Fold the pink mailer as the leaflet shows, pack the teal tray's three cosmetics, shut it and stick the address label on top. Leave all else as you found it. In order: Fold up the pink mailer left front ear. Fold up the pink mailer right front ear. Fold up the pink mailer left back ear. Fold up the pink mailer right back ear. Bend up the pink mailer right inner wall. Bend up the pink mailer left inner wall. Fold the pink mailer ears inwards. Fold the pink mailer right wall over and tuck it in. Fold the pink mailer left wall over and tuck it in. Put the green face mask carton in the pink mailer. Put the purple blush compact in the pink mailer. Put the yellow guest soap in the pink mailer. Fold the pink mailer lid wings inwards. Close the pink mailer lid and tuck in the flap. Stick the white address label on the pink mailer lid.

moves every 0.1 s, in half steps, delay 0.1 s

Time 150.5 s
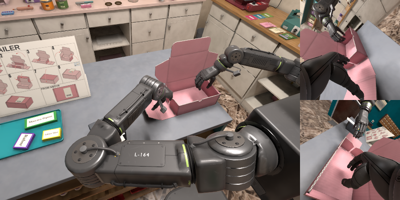C548 R575653409501600500402501480032t513517605i518561605m504562605r489562602l477564591e670614398 L519650375488598514425500434080t512511603i518411604m503410605r490410602l477414587e471606293

R476580488 L405508366472462488500
R490582493 L413518376475466490500
R498570496 L428540397480474494500
R501556496 L442564419486482495500
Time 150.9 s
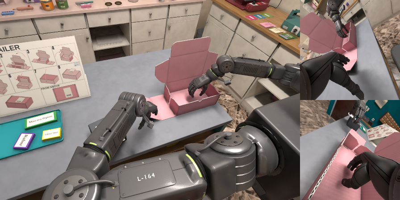C548 R570666407501600499402500481032t513517605i518561605m504562605r489562602l477564591e664619397 L504652354493600498439494421080t512511603i518411604m503410605r490410602l477414587e473594269

R501544498 L457586439
R503536499 L467594453
R503524499 L480574469497498501500
L490542483
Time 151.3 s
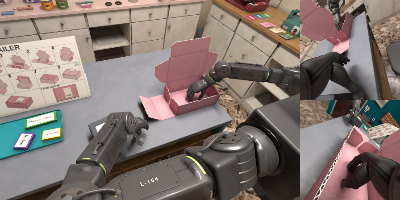C548 R570672407500600500402500481032t513516604i518561605m504561605r489562602l476564591e664623396 L497665344496600493444492418080t512511603i518411604m503410605r490410602l477414587e475589262

Rt500501500
hold
Rt500502500i500502500
Ri500502501
hold
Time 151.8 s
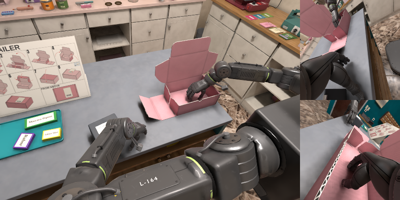C548 R570672407500600500402500481033t513516604i518561605m504561605r489562602l477564591e663623396 L496669342495600493444491417080t512511603i518411604m503410605r490410602l477413586e475590262

Rt500505500i500499500m500499500
Rt501511499i500496500m500498500 L502500504
Rt501516497i500493499m500496499
Rt501514497i500494499m500497499 L502500504
Rt501510498i500495499m500499500
Rt499491502i500502501m500503501r500499500l500499500
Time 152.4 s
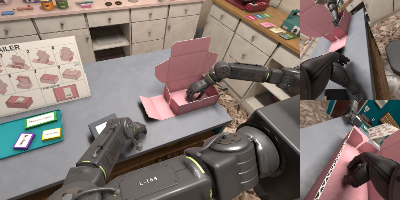C548 R569672407499600500402499481018t513528602i518559604m504558604r489562602l477564591e663623396 L496669342495600493444491417080t512511603i518411604m503410605r490410602l476413586e475590262

Ri500504502m500505502
Rt499488503i500505502m500506502
Rt499487502 Lt499515493i501488495m500488498r499488496l497493496
Rt499487502i500505501m499505501r500501500 Li502488494m500481493r497482492l496494496
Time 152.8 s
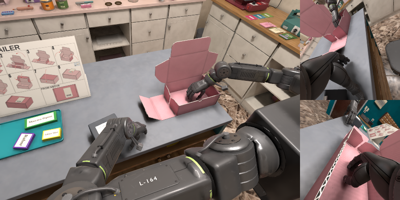C548 R569672407499600500402499481022t513525603i518560605m504560605r489562602l476563591e664623396 L496669342495600493444491417080t512511603i518410604m503410605r490410602l476413586e475590263

Rt499485501m499505501 Li503492495m500481492r497482491l496495496
Rt499485501i500506501l500501500 Li502493496m500482490r497483488l496495496
Rt499484501 Li501493496m500487493r498485487l497495496
Rm500504501 Li501493495m500491494l498495496
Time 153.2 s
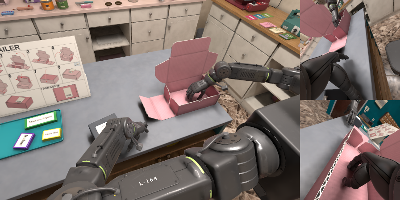C548 R569672407499600500402499481029t513519604i518560605m503561605r489562602l476564591e664623396 L496669342495600493444491417080t511525596i520399599m503385595r486385589l472408583e475590263

Rt500488501i500507501 Li501493495m500493496l498495495
Li501493495m500494496l498495495
Rt500489502m500504502 Li501493495m500495496l498495495
Ri500508502 Li501494494m500496496l498495495
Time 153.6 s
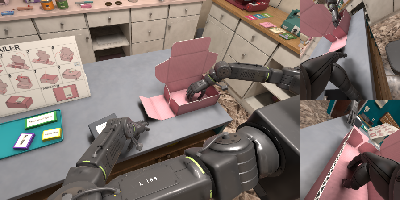C548 R569672407499600500402499481032t513516604i518560605m503562605r489562602l476564591e664623396 L496669342495600493444491417080t511525596i521391593m503375589r485378582l470403579e475590263

Li501494494l499495495
Rt499489501 Li500494494l499496495
Rm500503501 Li500494494l499496495
Li500494494
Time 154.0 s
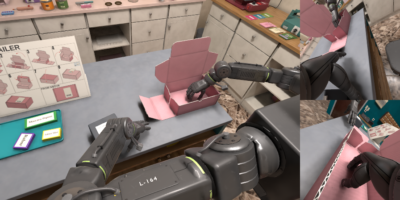C548 R569671407500600500402500481033t513516605i517561606m503563606r489562602l476564591e663623396 L496669342495600493444491417080t511525596i522386589m503372586r485378582l469399574e475590263

Rt499490500i500507500 Li501494494l499497496
Rm500502500 L501512506i501495494l499498497
Rt499491500 L500530510
Ri501506500 L512538528i500498497
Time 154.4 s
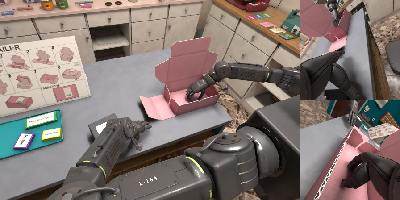C548 R569672407500600500402500481034t513516605i517562606m503563605r489562602l476564591e663623396 L496670343495600493444491417080t511525596i522381583m503372586r485378582l468397573e475590263

Ri501505500m500501501 L530534552l499498497
Rt499492500 L548522572i500497497
L557510583
L554502576i500498498
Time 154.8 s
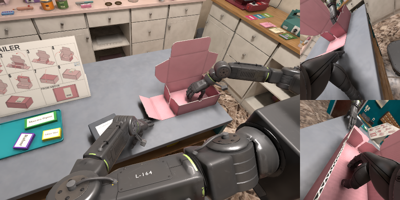C548 R569672407500600500402500481036t513515605i518564605m503562605r489562602l476564591e663623396 L501675351496600492444491418080t511525596i522379582m503372586r485378582l468397573e473597270

Rt498494501i500502501m500501501 L546498563i500501501e495538560
L537496545503500499500i500501501m501499500e498524542
L531494529504502498500i502495494e497510525
Rt498495500i500501500 L524492519509504494500i502495493
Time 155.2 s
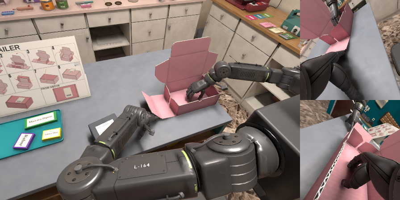C548 R569672407500600500402500481035t513515605i518564606m503562605r489562602l476564591e663623396 L507675361495600493444491417080t511525596i521382585m504371585r485378582l468397572e472605280

Rm500501500 L518492513514508490500i503495493
L514488512518512488500i504495493
Rt498496500i499500500 L509486511519516486500i504495493
L507484515520518485500i504495493
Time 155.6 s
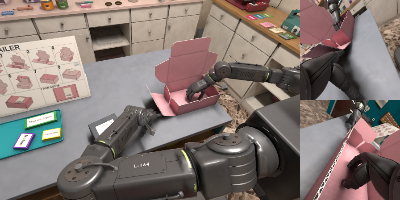C548 R569672407500600500402500481036t513515605i518564605m503562605r489562602l476564591e663623396 L510674363501600500440500420080t511525596i523378580m504371586r485378582l468397572e472605280

Rt498497500 L507486517520518485500i503496493
Ri500499501m500500501 L505490513515512489500i501496493
Rt498498501 Li499495492
Ri500498501 Li497495492
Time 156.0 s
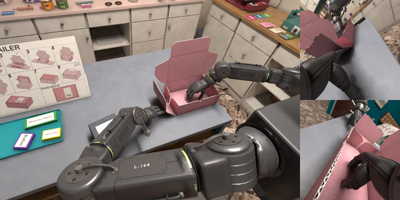C548 R569672407499600500402499481035t512515604i518564606m503562605r489562602l476564591e664623396 L511672365508599509434513426080t511525596i525377578m504371586r485378582l468396572e472605280

Ri500498500 L503496502501502498500i495495492
Rt498499500m501500500 Li495498496
Ri500497499 L503498502i496501501
Li499505506
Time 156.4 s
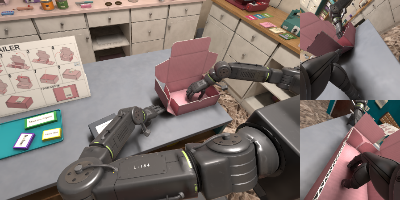C548 R569672407500600500402500481035t513515605i518563606m504562605r489562602l476564591e664623396 L511672366509599510433514427080t511525596i520374574m504371586r485378582l468396571e472605280

Rt498500500 Li503511512
Li507513514
Rt498501500i499496499m500499500 Li510510510
Li505500501m500498496
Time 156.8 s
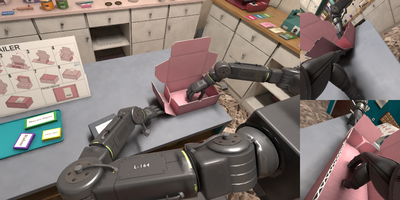C548 R569672407500600500402500481035t513515605i518564605m504562605r489562602l476564591e663623396 L511672366510599510433514427080t511525596i524387588m504372587r485378582l468396571e472605280

Rt498502500i499495500 Li498493494m500495492
Ri500500501 L507496507501500498500t501482508i493509507m500520513r503524517l504508509
Ri501502501m499498501 L524480529507504493500t501477508i491542518m500548520r504541520l509523518
L541464550515508486500t501477506i494542517m500548517r503538515l508523517
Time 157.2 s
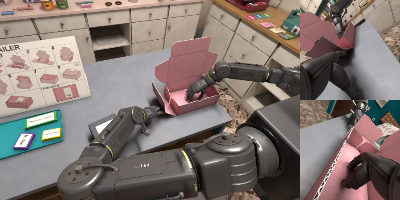C548 R569672407500600500402500481033t513516604i517559605m504563605r489562602l476564591e663623396 L512671366510599510433515427080t512517600i522391593m503383595r487392593l470401577e472605280

Rt498502500 L543462557520512482500t501485502i497529507
Rt499503500i501503500 L535468551522514479500i500509501m500511501r501513501
L531476543522514479500t500495499i500503500m500505500r500505500l500507502
Ri501504500m500498500 L529480539521514476500t500496499i500501500m500505500r500505500l500504502
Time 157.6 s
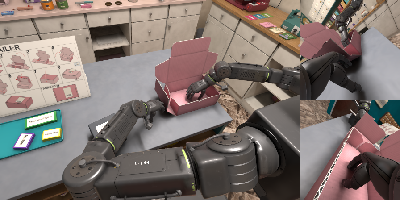C548 R569672407500600500402500481033t512516604i518560605m503563605r489562602l476564591e664623396 L518666375521596520431529434057t513496605i518428605m503425605r489425602l477421590e472608284

L530486538520514478500t500498500i500504500r500503500l500505501
Rt499504501i500502501m500497501 L530490538520514478500t501481499i500512499m500507499
L527492535520514478500t502466493i499519497m500509498
Rt499504500 L521490534519512476500t500502499i500496500m500497500
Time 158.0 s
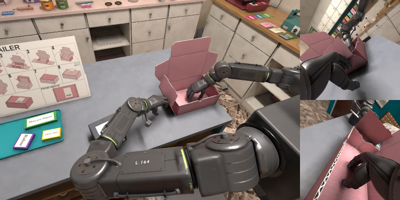C548 R569672407500600500402500481034t512516605i518562605m503563605r489562602l476564591e663623396 L523663381535589528431545444036t513484605i518437605m504434604r489428602l477427592e473614288

Rm500497500 L508482530517512475500t499515501m500492501
L503472527518512474500m500489502
Rt499504499i499501500 L503466527518514474500m500492501
Ri499500500m500497500 L512466528517512475500e520542524
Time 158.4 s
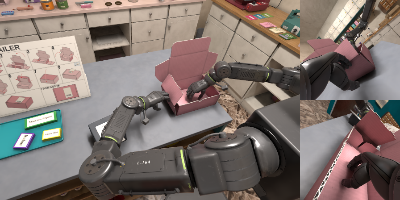C548 R569672407500600500402500481034t512516605i518562606m503562606r489562602l476564591e664623396 L525660386549580534434560454048t513491605i518431605m504429605r489429602l477427592e476621292

Rt499505499m500496500 L528466527515510479500i500498500m500499500e524546521
L541470526513504482500i500497500m500502500e525546517
L552476524509502487500i500497500m500503500
L553484525i500497500
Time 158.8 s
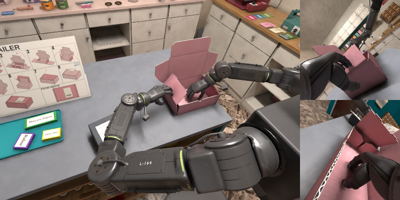C548 R569672407499600500402499480034t512516605i518562606m503562605r489562602l476564591e664623396 L529654390560570537440571463050t512492605i518431605m504427606r489429602l477427592e479628295

L550496522499502502500
Rt500506500 L544506521493504510500
Rt500506499 L536512518486504524500
Rt500507499i499499499m500497499 L530510516479506534500
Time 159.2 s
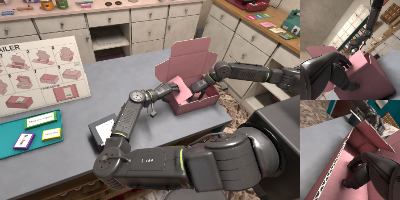C548 R569672407499600500402499480034t512516605i518562606m503562605r489562602l476564591e664623396 L537653393560571536439570463051t512492605i518428605m504429605r489429602l477427592e481631299

L525510513476506542500i500501500
L520512509475506543500
Rm500501500 L514514507475506546500m500501500
Ri500497501m500502501 L511516505475506546500e493444556
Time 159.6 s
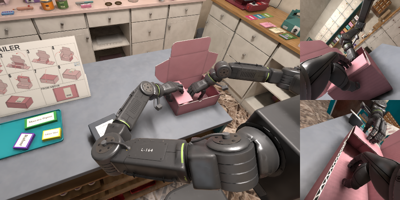C548 R570672407500600500402500481032t512517604i517564605m503559605r489562602l476564591e664623396 L541656395544587523424550458051t512492605i517429605m503429605r489429602l477427592e479624307

Ri500496501 L510516507477506547500
Rm500502501 L508514506478504546500
Rt500505500m500502500 L505508503484502533500
Ri499496500m500503500
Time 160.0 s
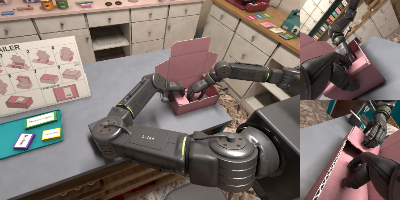C548 R570672407499600500402499481031t512518604i518563605m503560605r489562602l476564591e664623396 L541658395521597510413523456051t512492605i517429605m503429605r489429602l477427592e479616316

Rt500504500
Rm501500500
Rm500499500 Lm500501500
Rt501503500 Li500501500l500501500
Ri500495499 L499506502499500502500t500495500i500505500m500501500r500505500l500505500
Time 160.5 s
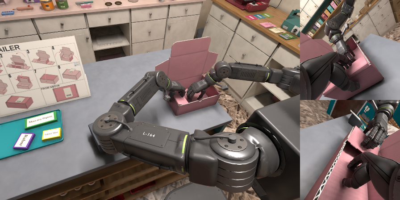C548 R570672407499600500402499481032t512518604i517563606m504562605r489562602l476564591e664623396 L541659395516598508412518455051t512492605i517429605m503429605r489429602l477427592e479614318

L496514499497500505500i500505500m500500501l500505500
L491522499493500510500i500505500m500499500r500505500l500505500
Rt501502500i500496500 L488530496493502514500t500493500m500503500r500504500
L486534495491500516500t500494499m500503499r500501500
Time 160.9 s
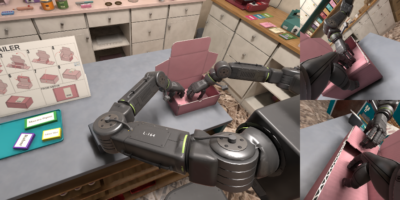C548 R570672407500600500402500481030t513519604i517560605m503562605r489562602l476564591e664623396 L540660395514599507412515455045t513489605i517433605m503429606r489433602l477433592e479614319

Ri500499500 L485536494491500516500t500493499i500504500m500504500r500501500l500503500
Rt500501500 L486536495493500514500t500494499i500505500m500504500r500501500l500504500
Ri500501500 L485532497493500514500m500504500l500504500
L490524498495500511500t500496500i500505500m500504500l500503500
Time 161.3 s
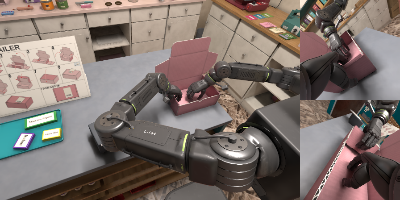C548 R570672407500600500402500481029t513519604i517559605m503562605r489562602l476564591e663623396 L538666394505600502411506455033t513481604i517436605m503433605r489434602l477436592e480614320

Rt500500501i500501501 Lt501496499i500506499m500504499l500501500
R500500500500500500500t500499501m500499501 L500500500500500500500t501495499i500507499m500504499
Ri500501501 Lt501494499i500508499m500504500r500502500
Rt500498500i501502500 Lt500494499i500508499m500504500
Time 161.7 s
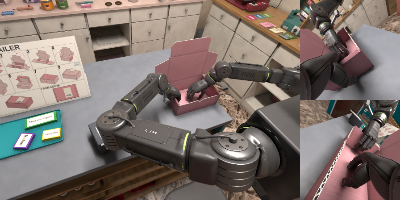C548 R570672407500600500402500481029t513519604i517560605m503562605r489562602l476564591e664623396 L537668394501600501411501455025t513475603i518438605m503436605r489435602l477437592e480614321

R500502500 Lt500494499i500508499m500504500r500502500
R501502498t500497500i500502500 Lt500493498i500509498m500505499r500502499l500501500
Lt501491498i499510498m500506499r500502499
Lt501490497i499510498r500502500
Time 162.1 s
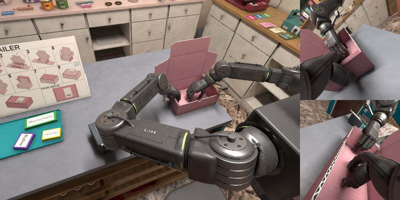C548 R569672407500600500402500480031t513518605i518561605m503561606r489562602l476564591e664623396 L537668394502600501411502455020t513472603i518441605m503439605r490437602l477438592e480614321

Lt501488496i499510498m500505499
Lt501487495i500511497m500506498r500502500l500501500
Rt499499500 Lt502486495i500512497r500502500
L498504499t502485494m500506498r500503500
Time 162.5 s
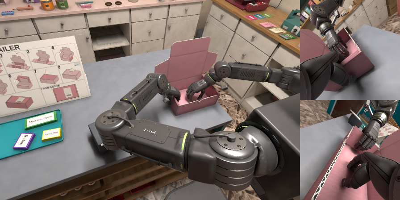C548 R569672407500600500402500480032t513517605i518562605m503561606r489562602l476564591e664623396 L537668394502600501411502455017t513472603i517443605m503441605r490439602l477439592e480614321

L497508498501500503500t502484494i499513497m500506499l500501500
Rm500501500 L497508498499500504500t502483493i499513496m500507498r500503499
Lt502482493i499514496r500503499
L498506499500500500500t502482493i500514495m500507498l500501500
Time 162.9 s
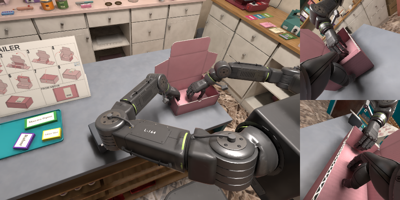C548 R569672407500600500402500481032t512517605i518562606m503561606r489562602l476564591e664623396 L537668394501600501411501455013t513469602i517445605m503443605r489441602l477440592e480614321

Rt501500500 L498502499501500496500
Ri500500499 L498502499502498494500t502480491i500515495m501507498r500502500
L498500499503498492500
L498498496506500492500t502479490i499516494m500508497r500503500l500501500
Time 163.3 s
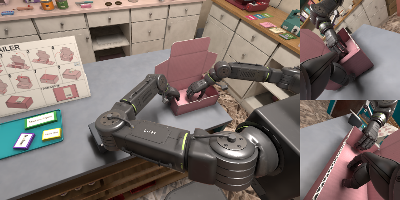C548 R569672407500600500402500481033t512517604i518562605m503562605r489562602l476564591e664623396 L536668394502600501411502455011t514468602i518446605m503444605r489442602l477441592e480615320

L498496496507500490500t503478490i499517494m500509497r500504499
Rt500501500i500500501 L497494498505500489500t503477489i499518494m500510497
L497492498505500489500t503477488i499519493m500510496r501505499l500502500
L497492498505500489500t503476487i498520492m500511496
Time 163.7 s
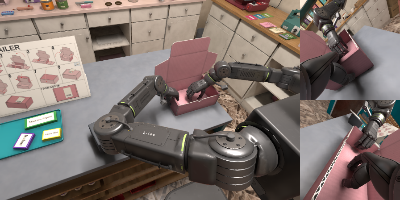C548 R569672407500600500402500481033t513517604i518562605m503562605r489562602l476564591e664623396 L536668394507600504411508455009t514467602i519446605m503444605r489442602l477441592e479616318

L498492496506498492500
Rm500500499 L498490499505498493500t503474485i499521491m501511495r500505499
Rm500499499 L498490499
Ri500498500 L500488500t504472484r500505499l500502500
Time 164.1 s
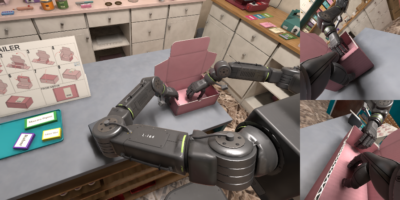C548 R569671407499600500402499481033t513517604i518563606m503562605r489562602l476564591e664623396 L536667394512599506411513456008t514467602i519447606m503445605r490443602l477441592e479617316

Rm500500501 L501490498t503470482r500505499l500502500
L499490497t503469481i491520490
Ri500497499 L499490497t503468480i491521490m500510496r500505498l500502500
hold
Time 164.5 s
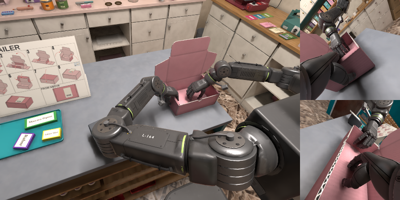C548 R569671407499600500402499481033t513517604i518563606m503562605r489562602l476564591e664623396 L536667394512599506412514455007t515468602i524449605m504446605r490445602l478442592e479616316

Ri500496500 Lt504467478i497522489m500511495r501506498l501502500
Ri500497500 L500496500
Rm500499500 L500498500
hold
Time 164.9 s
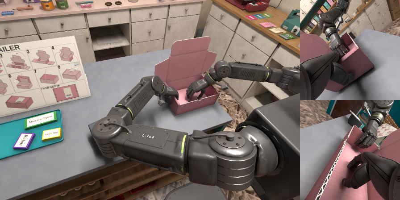C548 R569671407499600500402499481032t513517604i518562605m503562605r489562602l476564591e664623396 L536666394512599506411513456007t514467602i519449605m503447605r490445602l477443592e479616316

hold
hold
L501502498500498500500
L503508499499498502500
L502514501499498504500
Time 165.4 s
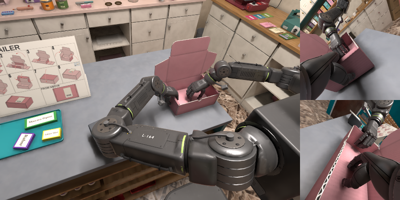C548 R569671407499600500402499481032t513517604i517561605m503562605r489562602l476564591e664623396 L536667394512599506411513456006t514467602i519449605m503447605r490445602l478443592e479616316

Rt500499500 L504516501498498506500
Ri500501500 L504520501498498506500
L506524502497500505500
Rt502500500 L506528502497500505500t505469480m501508496l501502499
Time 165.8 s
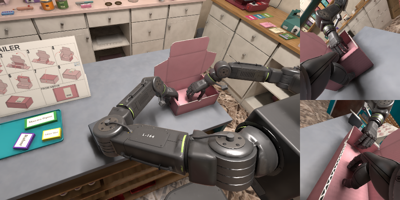C548 R569672407500600500402500481031t511517604i518560605m503561605r489562602l476564591e664623396 L536668394509599505411510455003t514466601i519451604m503449604r490447601l478443592e479617317

Ri500501500 L506532502497500505500t505469479r500504499l499502500
L506536502497498505500
L506536502495498504500
L506536502r500504499l500502500
